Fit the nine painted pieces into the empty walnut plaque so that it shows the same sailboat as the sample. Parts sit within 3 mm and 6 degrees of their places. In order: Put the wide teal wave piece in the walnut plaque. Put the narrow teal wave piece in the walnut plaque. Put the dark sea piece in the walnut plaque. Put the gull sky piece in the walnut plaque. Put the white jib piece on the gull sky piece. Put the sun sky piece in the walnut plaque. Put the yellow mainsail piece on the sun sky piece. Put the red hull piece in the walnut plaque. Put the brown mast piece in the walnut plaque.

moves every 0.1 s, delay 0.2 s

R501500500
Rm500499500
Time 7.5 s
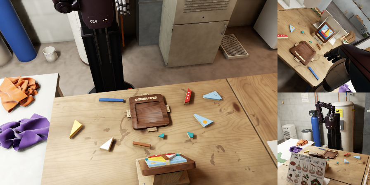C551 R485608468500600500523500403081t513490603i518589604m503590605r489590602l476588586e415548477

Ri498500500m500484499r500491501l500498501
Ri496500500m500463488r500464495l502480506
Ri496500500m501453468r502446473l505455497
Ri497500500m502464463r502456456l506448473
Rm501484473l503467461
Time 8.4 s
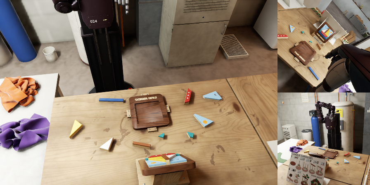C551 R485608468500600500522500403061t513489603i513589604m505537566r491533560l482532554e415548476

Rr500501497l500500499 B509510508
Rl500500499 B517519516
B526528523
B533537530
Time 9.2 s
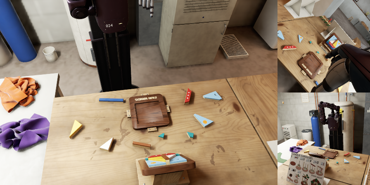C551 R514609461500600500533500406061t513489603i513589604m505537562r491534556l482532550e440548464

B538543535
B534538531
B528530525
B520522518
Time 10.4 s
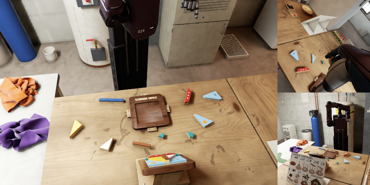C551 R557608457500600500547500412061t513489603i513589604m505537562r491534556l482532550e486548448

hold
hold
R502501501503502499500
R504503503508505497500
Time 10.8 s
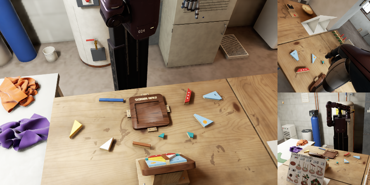C551 R557609457500600500547500412061t513489603i513589604m505537562r491534556l482532550e486548448

R506505504514509496500
R509506506520513494500
R512506507526519492500e503507484
R515505509532524491500e503509482
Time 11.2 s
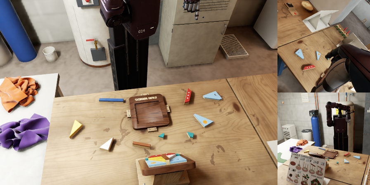C551 R558610459505599514539511409061t513489603i513589604m505537562r491534556l482532550e487549445

R519503509538529492500e504512477
R523500507543535493500
R527497503548541495500
R531493497552547498500
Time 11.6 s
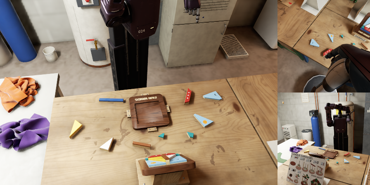C551 R566611464529581552509552415061t513489603i513589604m505537562r491534556l482532550e489553438

R534491488557552502500
R537490476561556506500
R538492463566558510500
R538497450570560515500
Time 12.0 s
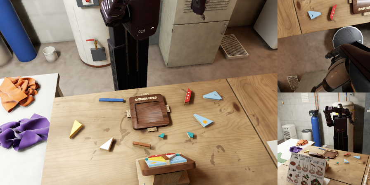C551 R580607461572534560471594482061t513489603i513589604m505537562r491534556l482532550e491562425

R536506437574561519500
R532517426578561522500
R525530417581559524500
R516544411583558523500
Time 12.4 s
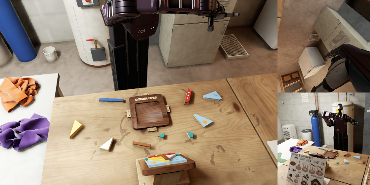C551 R596606437598519505486547587061t513489603i513589604m505537562r491534556l482532550e492576411

R512558406582561520500
R510564406571564515500
R506563414554563512500
R498560425542560510500e517527499
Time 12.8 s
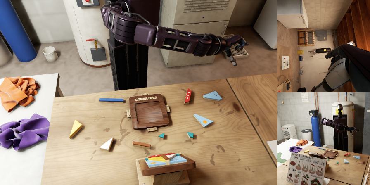C551 R602627399573565477563451560061t513489603i513589604m505537562r491534556l482532550e492594401

R486561435536558509500e518525501
R476561445531556508500e517526502
R468560457527554508500e517523504
R463555468523551508500e516521505
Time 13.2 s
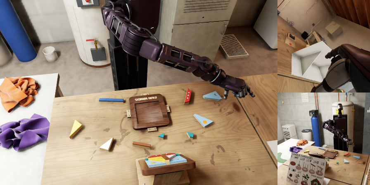C551 R598654368540589477580454461061t513489603i513589604m505537562r491534556l482532550e498606400

R461550479519547508500e515519506
R460544488516544508500e512519506
R462537495512539507500e511515506
R465531501510534507500e511512505
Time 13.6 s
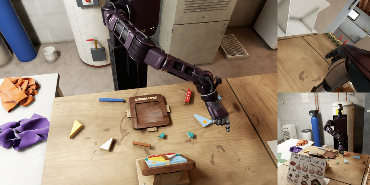C551 R582677356517598488534483408061t513489603i513589604m505537562r491534556l482532550e504615402

R470524504508529507500
R475518506506523507500
R481513507504518506500
R487508506502512504500
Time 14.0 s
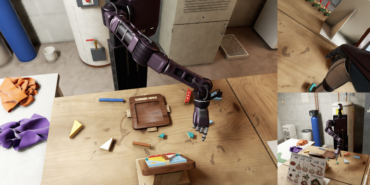C551 R568690356505600497489498401061t513489603i513589604m505537562r491534556l482532550e507621403

R493504504501507502500
R497501502
hold
hold
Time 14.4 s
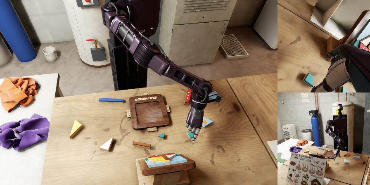C551 R562693358501600500474500404061t513489603i513589604m505537562r491534556l482532550e509624404

hold
hold
R501499503
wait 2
R500499501
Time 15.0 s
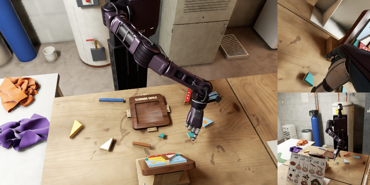C551 R563693358501600500474500403061t513489603i513589604m505537562r491534556l482532550e509624404

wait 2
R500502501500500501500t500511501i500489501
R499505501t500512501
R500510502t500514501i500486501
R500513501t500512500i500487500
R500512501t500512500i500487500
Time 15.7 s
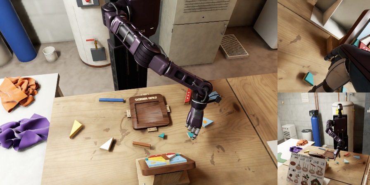C551 R562694358500600500474500403048t513498605i513580605m505537562r491534556l482532550e509625405

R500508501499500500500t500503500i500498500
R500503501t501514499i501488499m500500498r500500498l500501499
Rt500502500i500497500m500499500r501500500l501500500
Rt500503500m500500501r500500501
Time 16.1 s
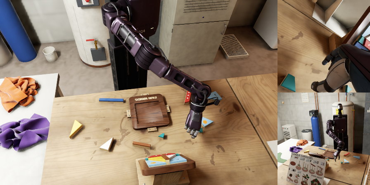C551 R562699358500600500474500403028t513510605i513567605m505537562r491534556l482532550e510628406

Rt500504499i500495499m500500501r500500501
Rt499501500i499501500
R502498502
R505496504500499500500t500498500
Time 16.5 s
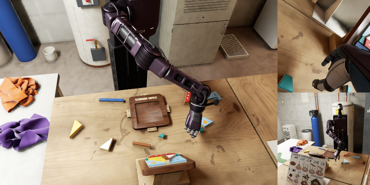C551 R562699358500600500474500403021t513515604i513562605m505536562r492534556l483533550e510628406

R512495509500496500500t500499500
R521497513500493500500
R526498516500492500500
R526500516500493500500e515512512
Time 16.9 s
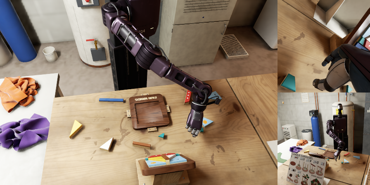C551 R566698360500600500477500403021t512516604i512563605m505537562r492534556l483533550e513628407

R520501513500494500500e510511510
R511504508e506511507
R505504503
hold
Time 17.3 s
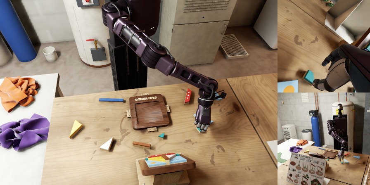C551 R574698365499600500486500401022t512516604i512563605m505537562r492534556l483533550e517631411

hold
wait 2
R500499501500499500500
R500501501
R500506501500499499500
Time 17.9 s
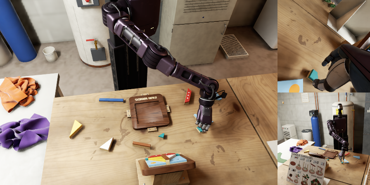C551 R576699365500600500487500401022t512516604i512563605m505537562r492534556l483533550e518633412

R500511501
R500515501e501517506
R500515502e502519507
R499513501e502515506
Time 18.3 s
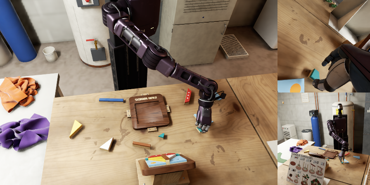C551 R576701365500600500488500401022t512516604i512563605m505537562r492534556l483533550e518635412

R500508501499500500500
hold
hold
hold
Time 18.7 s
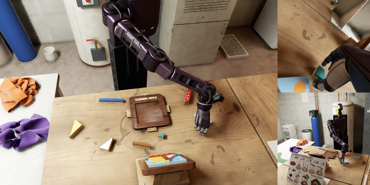C551 R576707365500600500488500401022t512516604i512563605m505537562r492534556l483533550e518641415

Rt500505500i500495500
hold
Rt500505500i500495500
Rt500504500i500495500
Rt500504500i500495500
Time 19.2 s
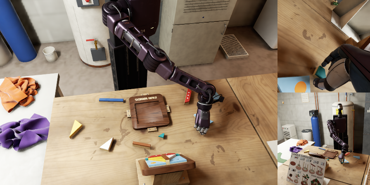C551 R576707365500600500488500401017t513519604i513560605m505536562r492534556l483533550e518641415

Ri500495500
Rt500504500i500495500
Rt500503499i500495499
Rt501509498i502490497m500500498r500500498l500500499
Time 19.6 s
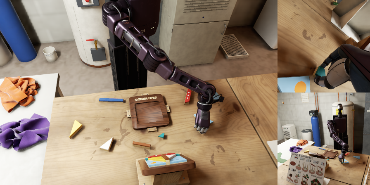C551 R576707365500600500488500401010t513523605i512555606m505536562r492534556l483533550e518641415

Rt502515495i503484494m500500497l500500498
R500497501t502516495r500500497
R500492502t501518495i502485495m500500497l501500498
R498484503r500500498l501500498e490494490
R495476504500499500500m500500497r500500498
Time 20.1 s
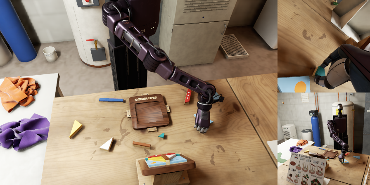C551 R576707365500600500488500401009t513523604i513553605m505537560r492534554l482533548e518641415

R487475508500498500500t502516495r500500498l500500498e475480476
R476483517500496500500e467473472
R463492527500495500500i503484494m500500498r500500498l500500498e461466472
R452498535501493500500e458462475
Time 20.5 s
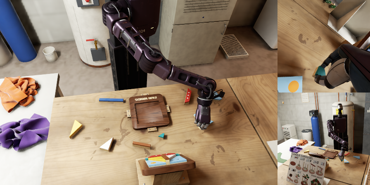C551 R574699367501600499490499401008t512524604i513554605m505537557r492534551l483533546e512636408

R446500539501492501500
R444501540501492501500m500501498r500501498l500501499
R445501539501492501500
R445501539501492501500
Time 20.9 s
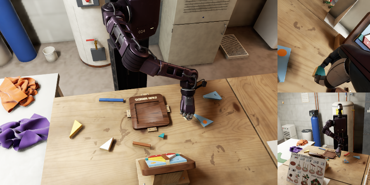C551 R556697379501600499499499400008t513524604i514553605m505537555r492534549l482533544e495623398

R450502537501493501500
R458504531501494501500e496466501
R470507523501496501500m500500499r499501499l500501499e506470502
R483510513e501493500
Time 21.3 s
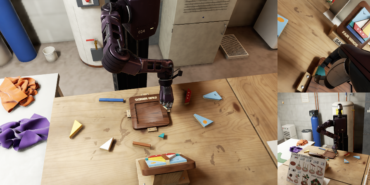C551 R532697396502600499511499401009t513524604i514553605m505538553r492534548l482534544e478616394

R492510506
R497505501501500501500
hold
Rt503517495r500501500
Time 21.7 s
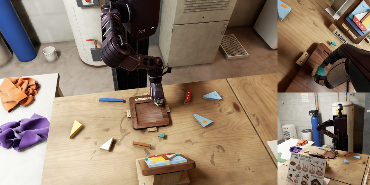C551 R526700401501600500514500401009t513524604i514553605m505538552r491535547l482535543e478615394

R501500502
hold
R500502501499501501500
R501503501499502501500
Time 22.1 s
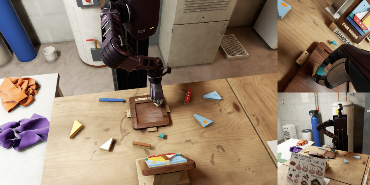C551 R526701401501600500514500401009t513524604i514553605m505538552r491536547l482535543e478615394

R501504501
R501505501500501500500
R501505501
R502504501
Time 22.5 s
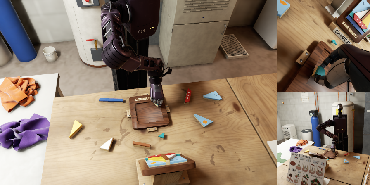C551 R526702401500600500512500401009t514524604i514553605m505538552r491536547l482535543e480616394

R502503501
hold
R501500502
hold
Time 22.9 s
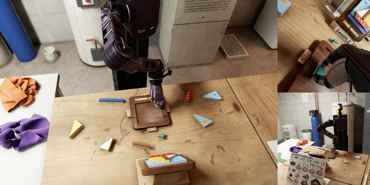C551 R526704401500600500512500401009t513524604i514553605m505538552r491536547l482535543e480618394

hold
Rt502510497i501490497
R501499501t500502500i500498500
Rt500498500i500502500
R501498501t500496500i500503500
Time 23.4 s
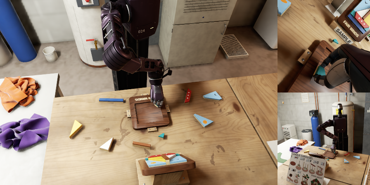C551 R526704401500600500512500401009t513524604i514554605m505538552r491536547l482535543e480618394

R500495501t500494500i500506500m500500502r500499501l500500501
R500490500t500494500m500499505r500499504l501498502
R501485498500501500500t500497500i499503500m500499507r500499503l500499504
R501482493500503500500m500499506r500498503l500499503e496484501
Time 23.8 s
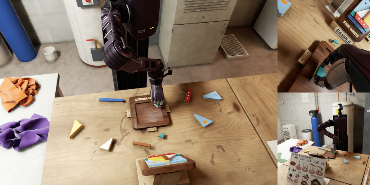C551 R526702401500600500512500401016t513519605i514559606m505538553r491535548l482535543e480616394

R502487480500506500500m500500505r500499504e495486501
R503494467500509500500l500500503e493492500
R504499453500513500500r500501503e496498500
R504500445500515500500m500500501r500500502
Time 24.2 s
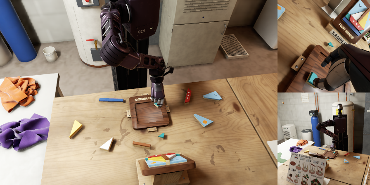C551 R526697397500600500508500400019t513517605i513561606m505536560r492534552l482533546e478612394

R505499441499516500500l501500501
R505499444499516500500
R504500451499514500500l501500501e512506501
R503501462500511500500e512506501
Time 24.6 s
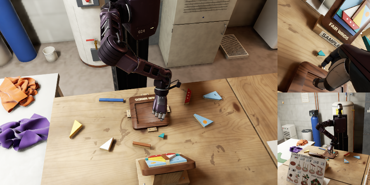C551 R528697375500600500488500401019t513517605i513561606m505536562r492534555l482533549e477612394

R502504477499507500500e507507501
R501507489
hold
hold
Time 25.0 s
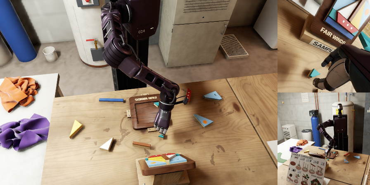C551 R529698359500600501472501404019t513517605i513561606m505536562r492534555l482533550e481615394

hold
R500504501500501500500t500498500i500502500
R500509501500502499500
R500513502
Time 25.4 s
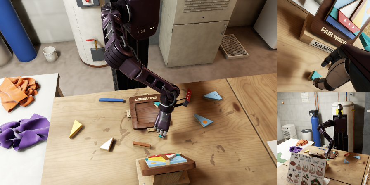C551 R529699358500600500471500404019t513517605i513561606m505536562r492534555l482533550e482617395

R500515502
R501514501
R501511501
hold
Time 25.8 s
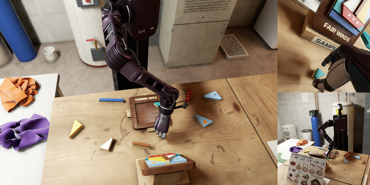C551 R529705358501600500470500405021t513516605i513563606m505536562r492534555l482533550e483622395

R500501502
hold
hold
hold
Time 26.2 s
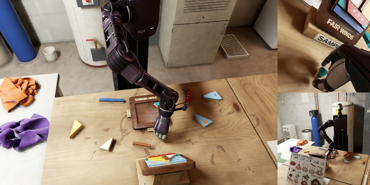C551 R529707358501600500470500405021t513516605i513563606m505536562r492534555l482533550e483623395

Rt500506500i500494500
hold
Ri500494500
Rt500505500i500494500
Rt500504500i500494500
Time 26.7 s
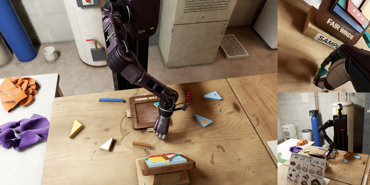C551 R529707358501600500470500405014t513520605i513558606m505536562r492534555l482533550e483623395

Rt500504500i500494500
Rt500503499i500495498
Rt501510497i502489496m500500498r500500498l500500499
Rt501516495i503484494m500500497l500500498
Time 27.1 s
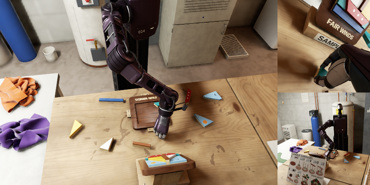C551 R529707358501600500470500405010t513522605i513554606m505536562r492534555l482533550e483623395

Rt502518495r500500497
R500496501i502484495m500500497l501500498
R500491501m500500497r500500498l501500498
R500483501500499500500r500500498
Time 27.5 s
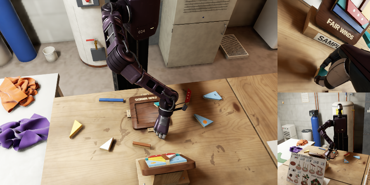C551 R529707358501600500470500405009t513523604i513553605m505537559r492534553l482533548e483623395

R500475502500497500500t501516495i503483494m500500497r500500498l500500498
R498474505500491501500
R495481508500483501500m500500498r500500498l500500498
R491490511500474500500m500500498r500500498e463500497
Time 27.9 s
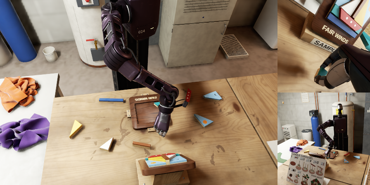C551 R529698359500600500475500403009t513523605i513553606m506537555r492533551l482533545e479616394

R489496514500467500500e451511498
R488498515500462500500e445514502
R488500516500460499500m500501499r500501499l500501499e453508505
R488500516500459499500e454504508
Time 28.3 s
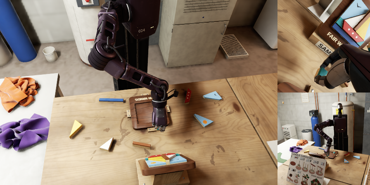C551 R525696363500600500512500401009t513523604i513553606m506537554r492533549l482533544e467617394

R488498516500459500500e461502509
R488499517500459500500e465502510
R488500517501459500500
R488500515501461500500r500501499l500501499e478498508
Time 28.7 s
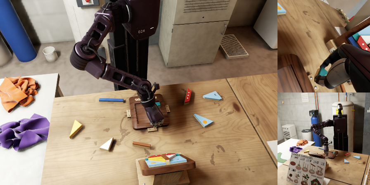C551 R520696369499600500564500423009t513523604i513553606m506538553r492534548l482534543e449619396

R490500513501467499500
R492500511500472499500
R493499509499472500500e490506504
R492499511500470500500r499501500e485522507
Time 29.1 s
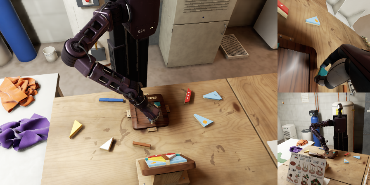C551 R515696375500600500594500465009t513523604i513553606m506538553r492535547l482535543e440618399

R489500514501467500500
R489499515500463500500
R489500516500460500500
R489500516500459500500
